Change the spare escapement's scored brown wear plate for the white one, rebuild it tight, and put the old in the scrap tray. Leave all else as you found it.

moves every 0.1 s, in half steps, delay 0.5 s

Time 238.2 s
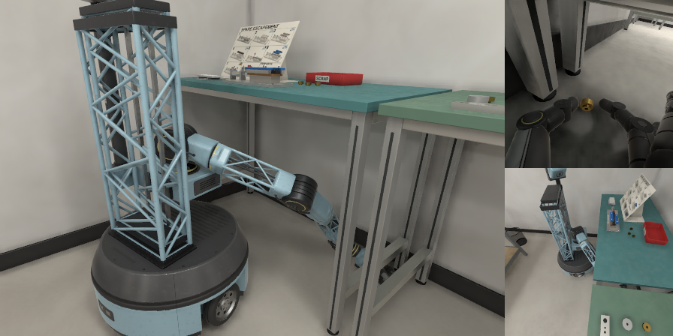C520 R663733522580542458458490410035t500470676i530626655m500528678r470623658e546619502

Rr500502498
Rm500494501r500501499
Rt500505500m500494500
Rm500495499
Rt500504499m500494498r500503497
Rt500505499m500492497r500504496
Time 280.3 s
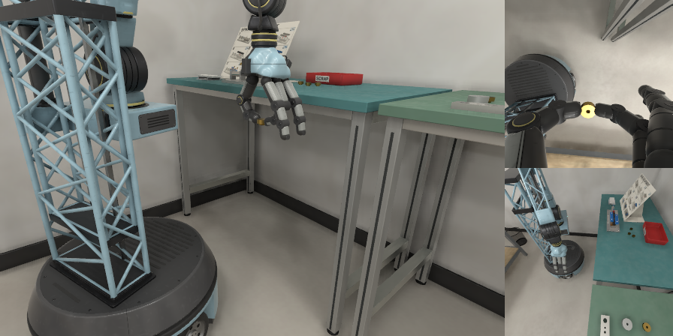C520 R507536431500600500570500428019t500477657i530594676m500518660r470595676e429385461

R500454500e500456500
R500456500e500456500
R500458500e500458500
R500460500e500458500
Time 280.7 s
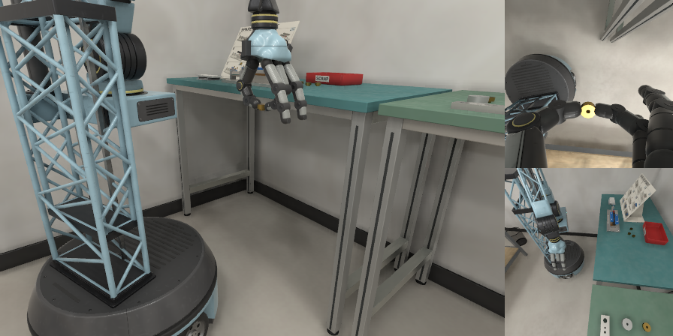C520 R507528431500600500570500428019t500477657i530594676m500518659r470595676e429378461

R500460500e502458498
R500462500e504458496
R500470500e506460494
R498476500e504470496
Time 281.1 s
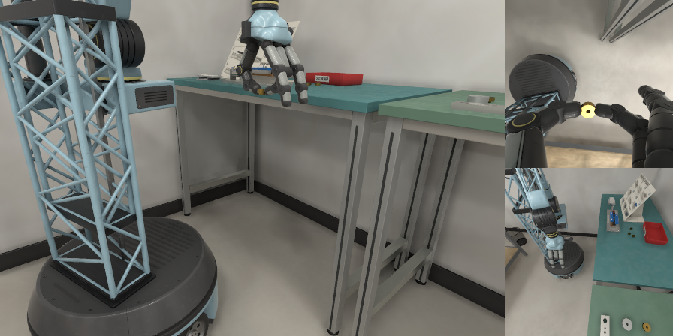C520 R507518431500600500570500428019t500477657i530594676m500518660r470595676e429367461

R500484500e502482500
R500490500e498492502
hold
hold
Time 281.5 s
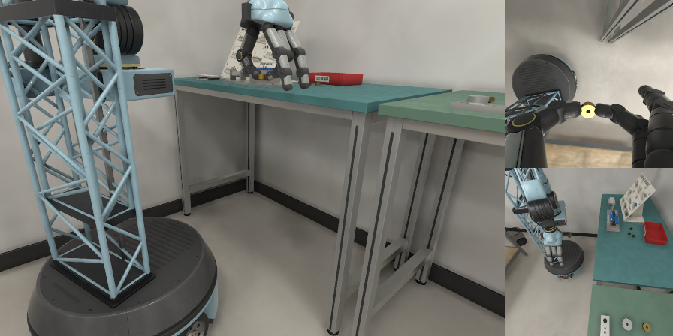C520 R507510431500600500570500428019t500477657i530594676m500518660r470595676e430360461

hold
hold
R500490500e500490500
R500474500e500474500
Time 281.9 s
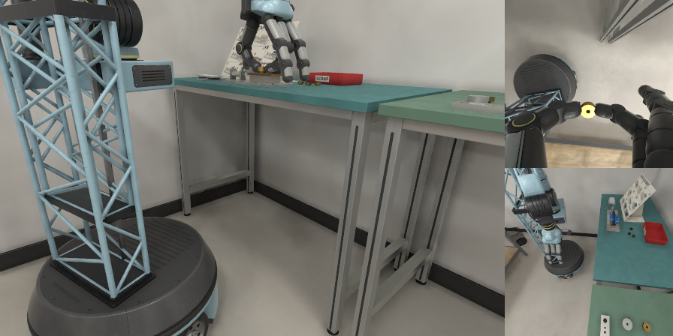C520 R507507431500600500570500428019t500477657i530594676m500518659r470595676e431356460

R500458500e498460502
R500448500e494454504
R500444502e492454506
R500452500e498456502
R500458500e502458500
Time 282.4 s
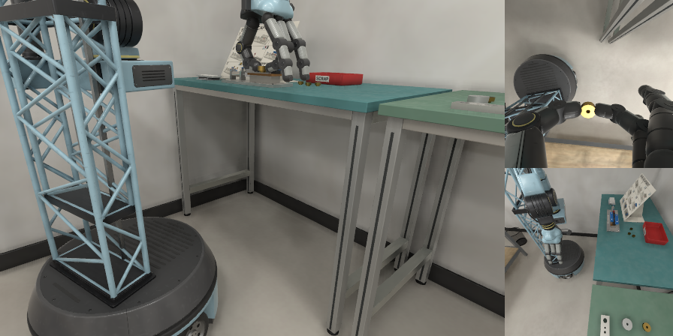C520 R507506431500600500570500428019t500477657i530594676m500518659r470595676e430354460

R500466500e506460496
R500478500e508470494
hold
R500500500
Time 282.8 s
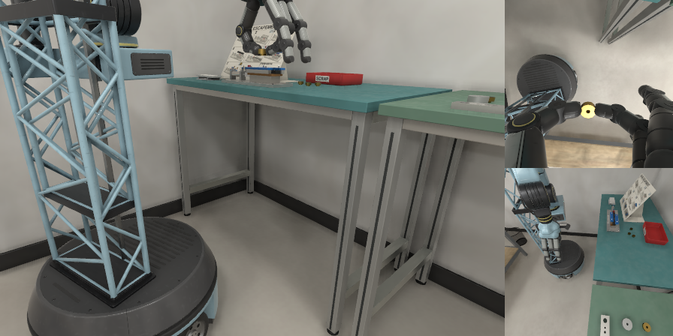C520 R507496431500600500570500428019t500477657i530594676m500518659r470595676e429347461

hold
hold
R502490506
R505484518502500500500
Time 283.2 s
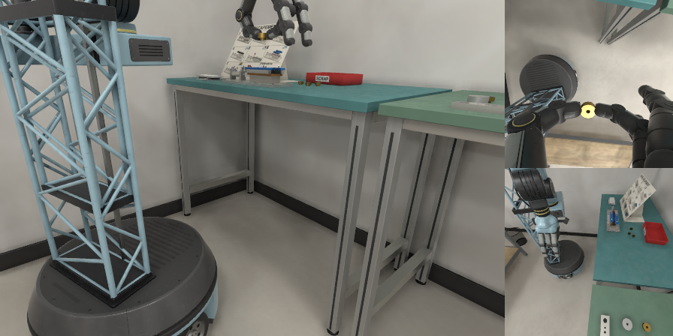C520 R507489431500600500570500428019t500477657i530594676m500518659r470595676e431338460

R512486547502502500500
R521496575
R530500603500502500500
R535498621
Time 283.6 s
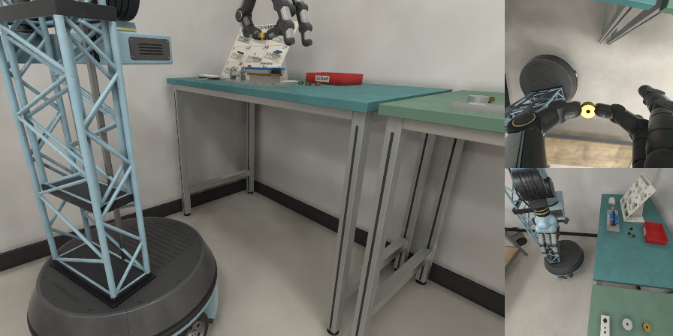C520 R507489431500600500570500428019t500477657i530594676m500518659r470595676e430338461

R537498628500502500500
R537500628
R537500628502502500500e525506517
R535500629502502498500e529508515
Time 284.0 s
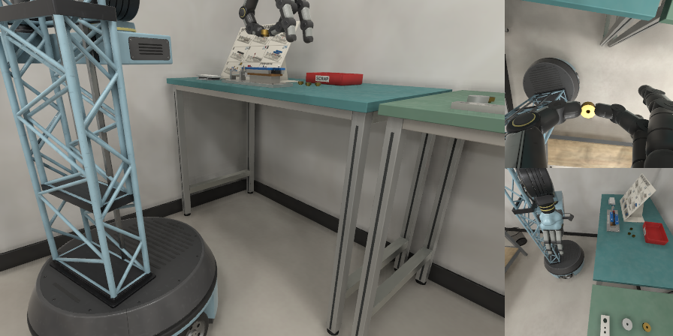C520 R509487440500600500569500428019t500477657i530594676m500518659r470595676e430338463

R535500625502502498500
R537498628502502500500
R535500627502502500500
R537500628502502500500
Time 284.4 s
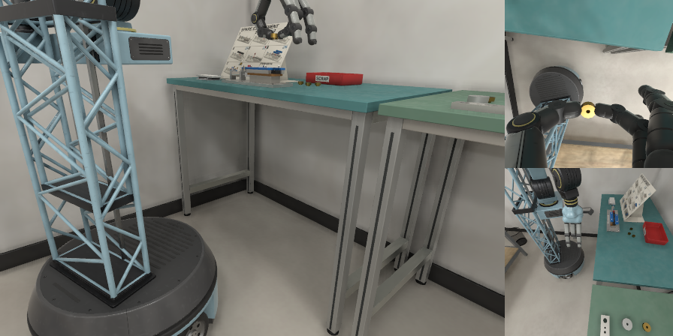C520 R517487465500600499568500427019t500477657i530594676m500518659r470595676e434338470

R535500627502502500500
R537498628502502498500e551522532
R537500628502502498500e553524534
R535500627502502498500e554528540
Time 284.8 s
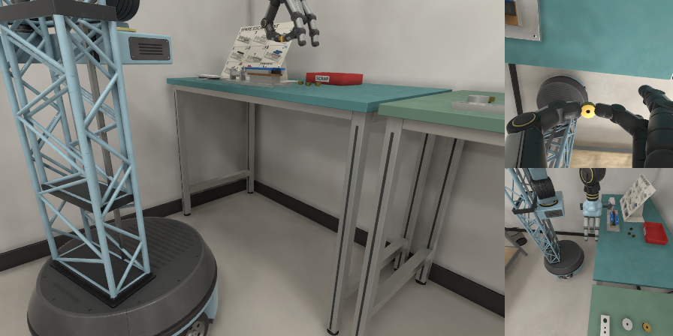C520 R525487495500600500567500425019t500477657i530594676m500518659r470595676e443341476

R537500628502502500500
R535500627502504500500
R537500628
R535502623e548538556
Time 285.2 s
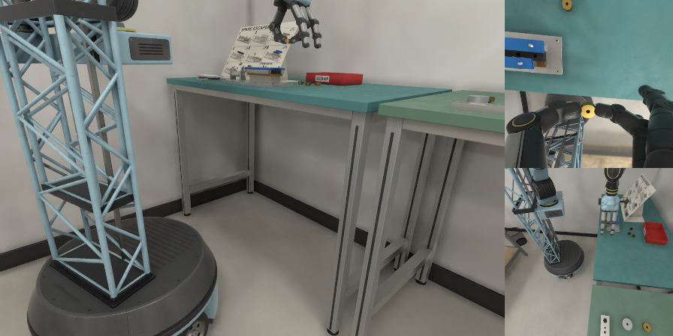C520 R532487518500600500566500425019t500477657i530594676m500518659r470595676e452344481

R528516601e546538548
R521530573500502498500e541536540
R513536539
R505530514502500498500
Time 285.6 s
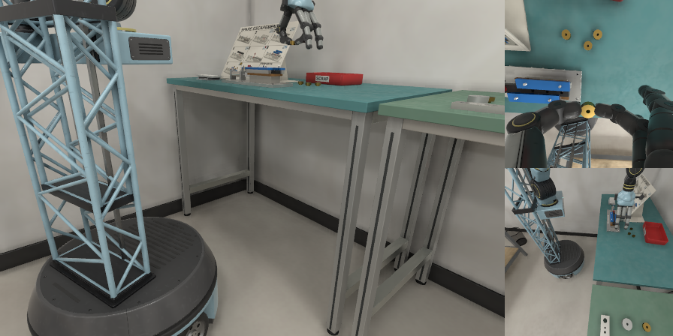C520 R541487548499600500564501423019t500477657i530594676m500518659r470595676e466353495

R498522500
R498514498
R500508500
R500504500
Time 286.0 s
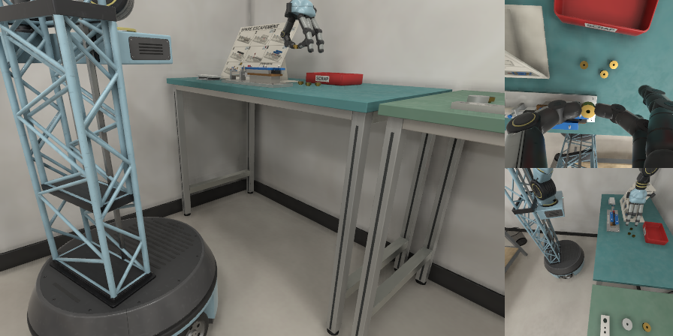C520 R546490566499600500563500423019t500477657i530594676m500518659r470595676e473359502

hold
hold
R500500500
hold
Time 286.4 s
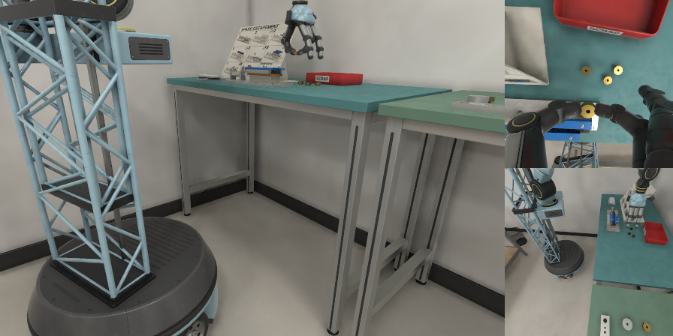C520 R546496568500600500563500423019t500477657i530594676m500518659r470595676e476361504

Rt500507498i500504498r500507496
Ri500508496r500508496
hold
Ri500508496r500508496
Ri500507496r500507496
Ri500507496r500507496
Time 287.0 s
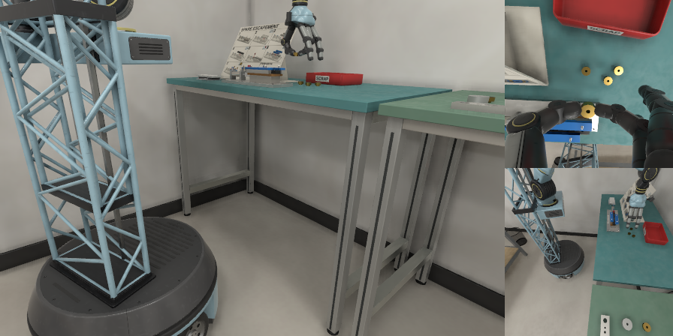C520 R546496568500600501563500423019t500477657i530594676m500518659r470595676e476361504

Ri500507496r500507495
Ri500507495r500507495
hold
hold
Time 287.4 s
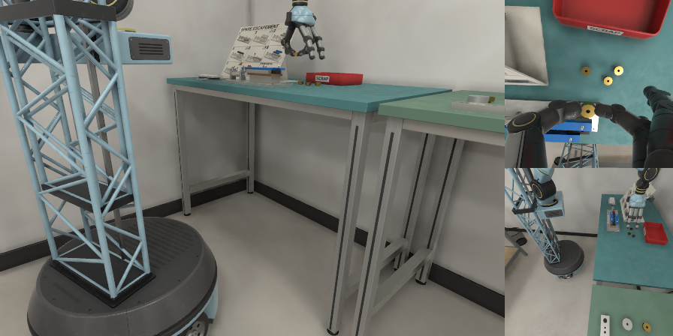C520 R547496568500600501563500423019t500477658i530602672m500518659r470603672e476361504

R498512504500508500500
R498526510500518500500
R497546520500532500500
R497560524500542500500
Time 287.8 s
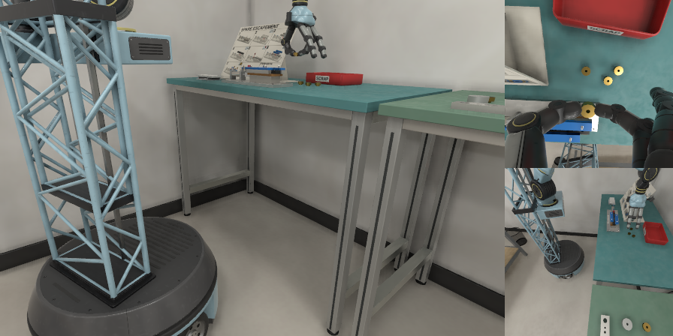C520 R547496568500600501563500423019t500477658i530611667m500518659r470613666e476361504

R495570528500544500500
R495570526500540500500
R497566518500524498500e521532531
R498560508
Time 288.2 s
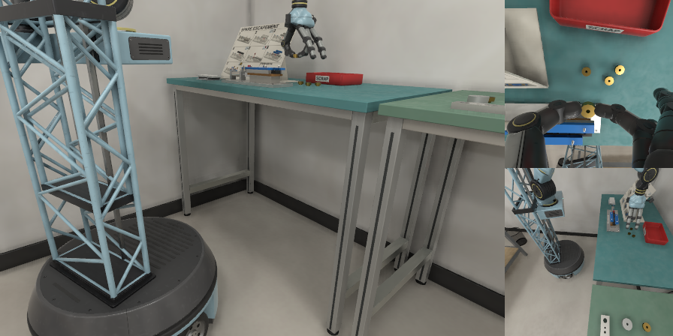C520 R546499569500600501558500419019t500477658i530613665m500518659r470614665e476362506

R498548500
R498536500
R498524500
R500514500
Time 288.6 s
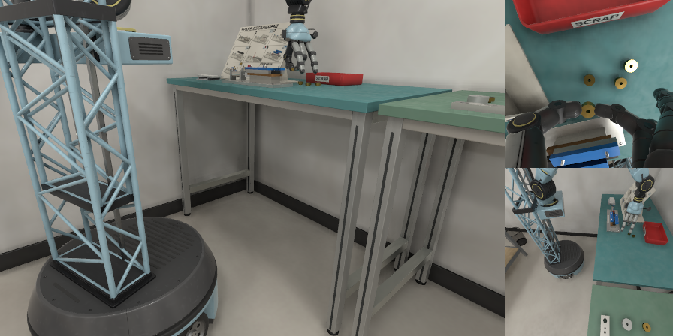C520 R546512574500600500532500405019t500477658i530613665m500518659r470614665e480369516

Ri500504497r500507495
Ri500505496r500507495
Ri500505496r500507495
Rr500506494
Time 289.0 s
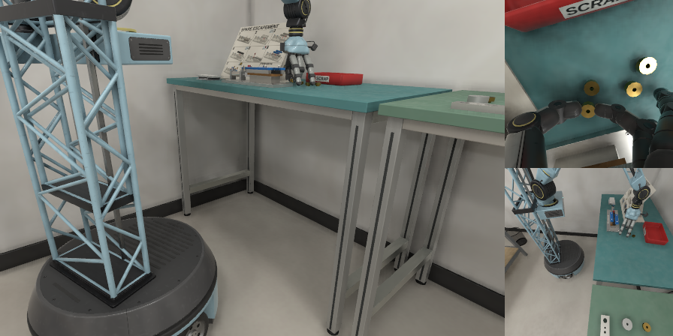C520 R545523575500600500528500404019t500477658i530613665m500518659r470614665e484374519

Rt500505498i500501500m500491496r500504497
Rt500502500i500499501m500497499r500499501
Rt500499500m500500501r500498502
R500498500i500498501m500501500
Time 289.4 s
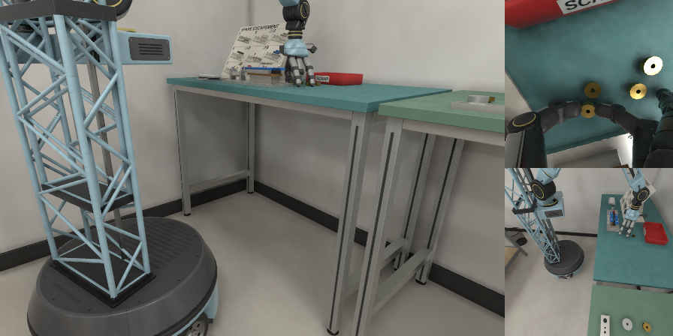C520 R545525575501600499528499404018t500477658i530616662m500518659r470620661e484375520

Rt500499500
Rt500499499m500501499
Rt500497499m500503499
R500498500t500493499m500508499r500501499
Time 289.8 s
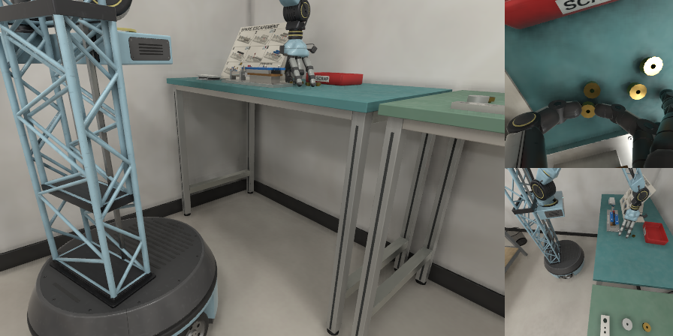C520 R545525575501600500529500404019t500477658i530619660m500519660r470624657e484375519

R500494500t500493500i500505497m500509500r500502498
R500486500t500496500m500506500
R500478500i500505497r500504497
R500472500
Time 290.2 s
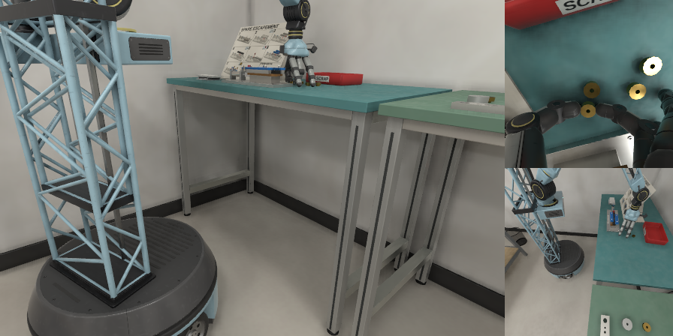C520 R545525575501600500529500404024t500474658i530618661m500521660r470622660e484374519

R500470500i500502499r500503497
R500478500
R500488500
hold
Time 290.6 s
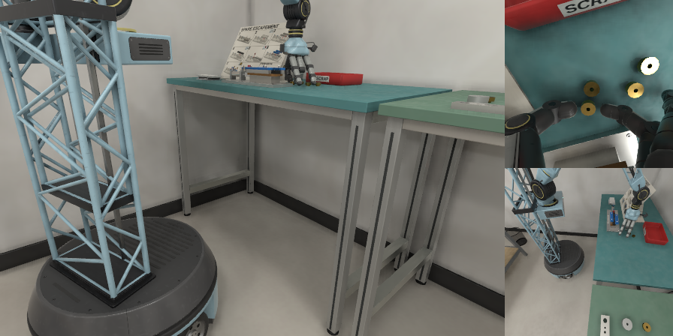C520 R545523575501600500529500404037t500469658i530622658m500529660r470621660e484374519

Rt500501500
hold
hold
R500488500
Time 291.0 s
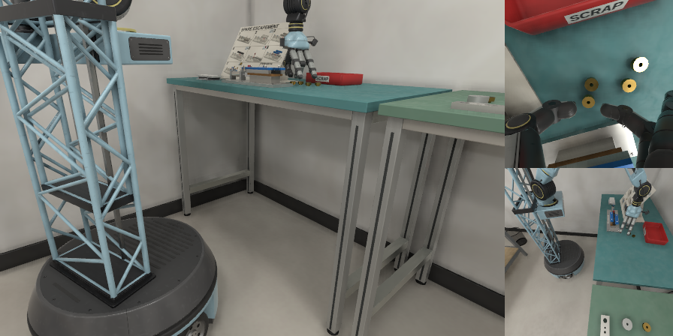C520 R545518575501600500528500404037t500469657i530625656m500529660r470624657e481371518

R500472500
R500444500e483476481
R496420498
R484400493500496500500
R464398489500490502500
R429422479500478502500
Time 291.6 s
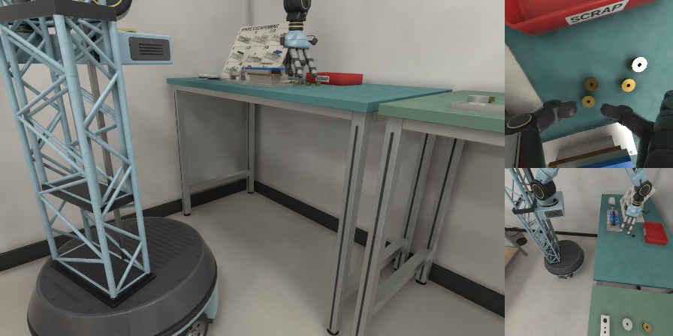C520 R545516575501600500529500404036t500469658i530625657m500529660r470624657e481370518

R399456470498468502500e430442455
R379482463498462500500
R377496461500462500500
R391506468500468502500
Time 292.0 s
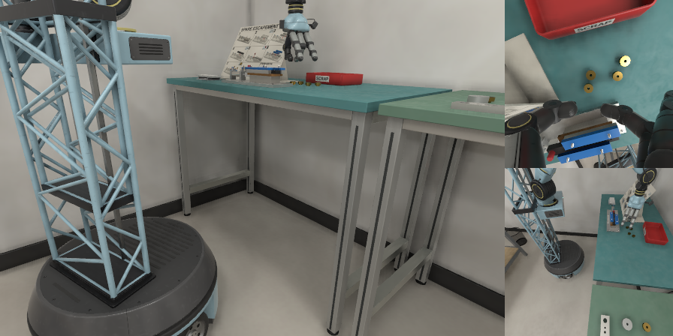C520 R543499575501600501530500405036t500469658i530625657m500529660r470624657e474363513

R415514473498476504500
R450524486498486504500
R480528493500494502500
R498524500
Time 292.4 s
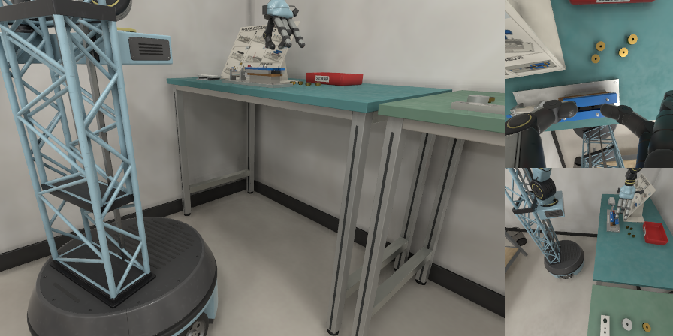C520 R522490568501600501551500414036t500469658i530625657m500529660r470624657e459351505

R502514500
R500508500
R500506500
hold
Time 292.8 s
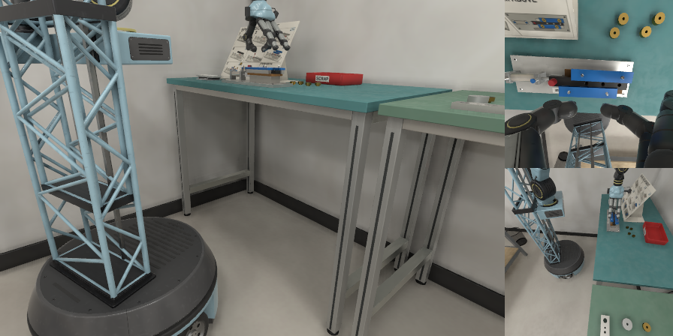C520 R507494564501600500564500423036t500469658i530625657m500529660r470624657e450345501

hold
hold
Rt500500501m500500501
Rt500493508m500507508
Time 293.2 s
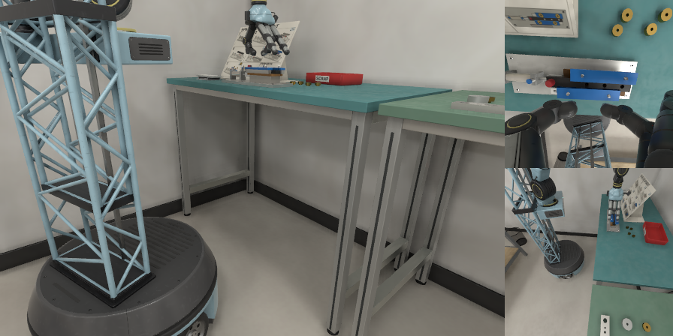C520 R507497564500600501564500423036t500469658i530625657m500529660r470624657e452347502

Rt500477518m500526518
Rt500454520m500547519
Rt500449512m500552510
hold
Rt500476497m500518498
hold
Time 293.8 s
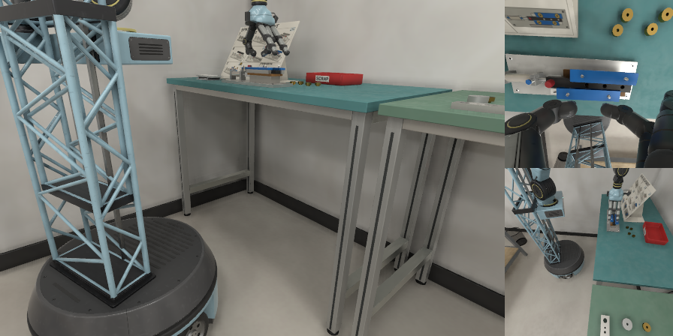C520 R507497564500600501564500423039t500468659i530625657m500530662r470624657e452347502

hold
R500508500
R500516500
R500530502500498500500e522512505
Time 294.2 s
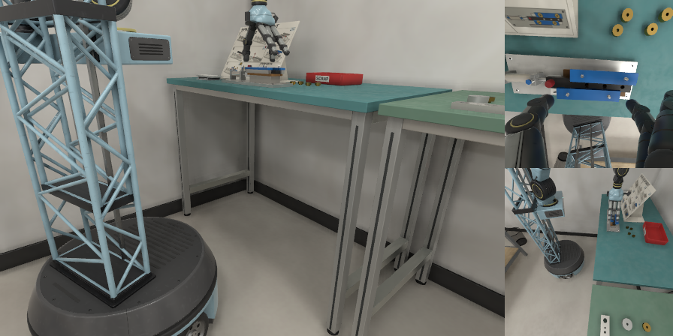C520 R507497564500600501564500423148t500416678i530625657m500587679r470624657e452347502

R500536502e528514509
R500534500e522512509
R498522500
R498510500
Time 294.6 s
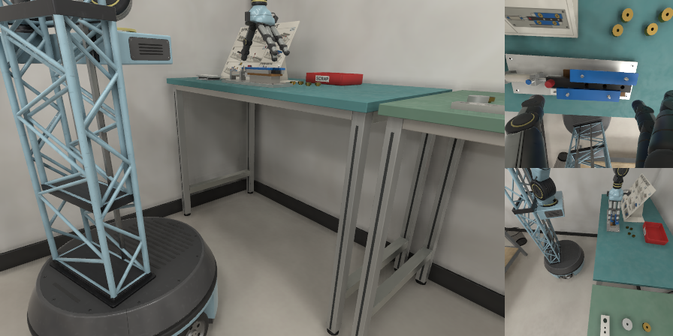C520 R507497564500600501564500423152t500408676i530625657m500591678r470624657e453347502

R500502500
hold
hold
Rt500503500m500497500
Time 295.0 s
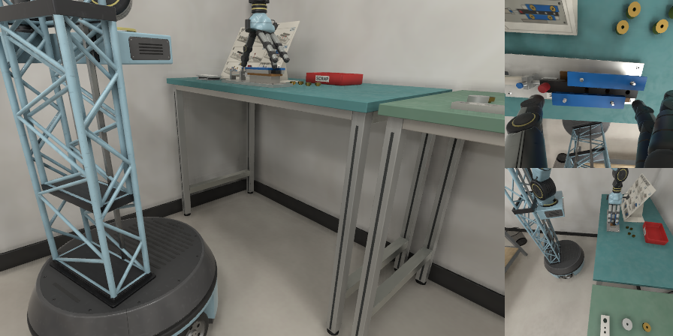C520 R507504564500600500564500423152t500407676i530625657m500590678r470624657e457349504

Rt500507500m500493500
Rt500510500m500490500
Rt500511499m500489499
Rt500509499m500490499
Rt500504500m500501500
Rt500501502i500498502m500493503r500497503
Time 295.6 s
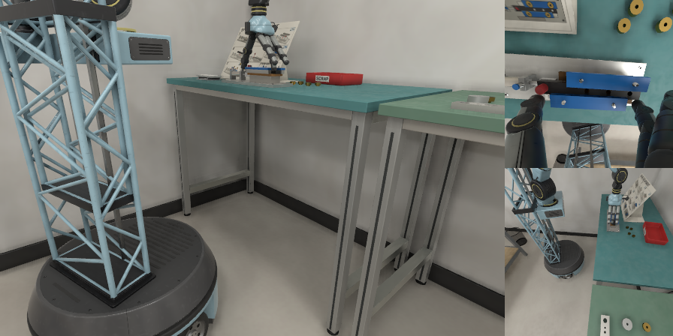C520 R507505564500600501564500423152t500411677i530625657m500587679r470624657e458350505

Rt500507504i500494505m500483505r500493506
Rt500510504i500491508m500475504
Rt500512503i500491507m500479503r500492506
Rt500514502i500492506m500478502r500492506
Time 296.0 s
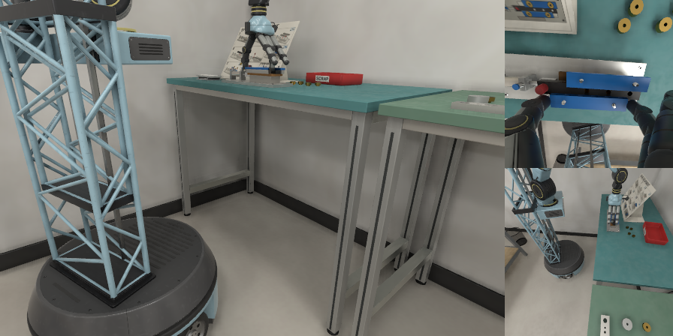C520 R507506564500600501564500423137t500419676i530625657m500579677r470624657e458350505

Ri500492506r500492506
Ri500492505r500492505
Ri500492505r500492505
Rr500492505
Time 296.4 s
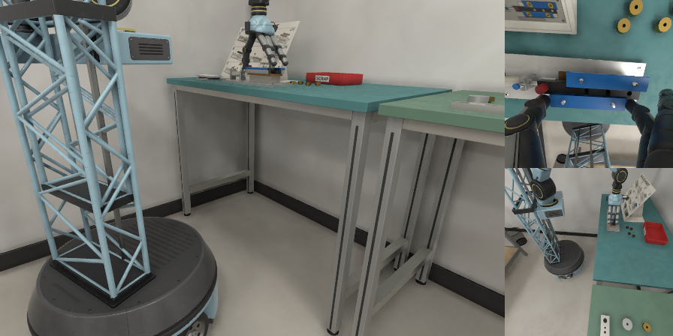C520 R507505564500600501564500423135t500419677i530618662m500577679r470618662e458350504

R500494500i500493504r500492505
R500484500r500492504
R504466500
R514444501i500496502
